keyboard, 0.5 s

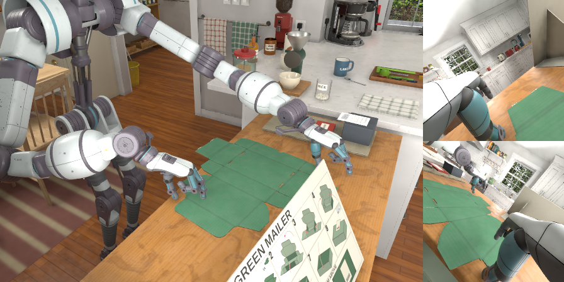R -87 691 803, 24 97 -7, 93 -25 -27, 51, tips 22 9 153, 22 107 155, 8 55 93. L 411 675 899, 33 87 -35, -60 48 63, 51, tips 22 -9 153, 22 -107 154, 9 -54 93. Base. Camera 725, -1 52 85, 100 2 0

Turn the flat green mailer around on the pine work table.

R> f8 x1 L> f11 s1
